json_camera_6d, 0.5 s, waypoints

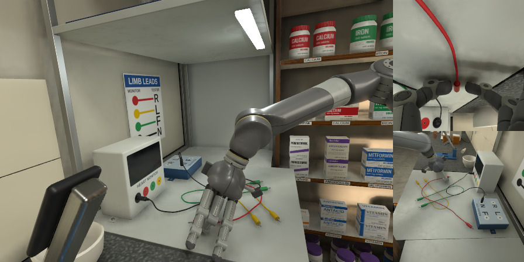R 15 241 561, -45 89 11, -4 10 -99, 23, tips 0 -24 157, 30 125 157, 0 22 160, -30 125 157. Base. Camera 352, -6 -98 -19
{"arm": {"position": [0.015, 0.241, 0.561], "rotation": [0.892, 0.452, 0.013, -0.037, 0.102, -0.994], "gripper": 0.023, "thumb": [0.000, -0.024, 0.157], "index": [0.030, 0.125, 0.157], "middle": [0.000, 0.022, 0.160], "ring": [-0.030, 0.125, 0.157]}, "base": [0.000, 0.000, 0.000]}

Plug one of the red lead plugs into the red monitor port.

{"arm": {"position": [0.015, 0.242, 0.560], "rotation": [0.893, 0.451, 0.013, -0.036, 0.100, -0.994], "gripper": 0.009, "thumb": [0.000, -0.018, 0.158], "index": [0.030, 0.125, 0.157], "middle": [0.000, 0.013, 0.160], "ring": [-0.030, 0.124, 0.158]}, "base": [0.000, 0.000, 0.000]}
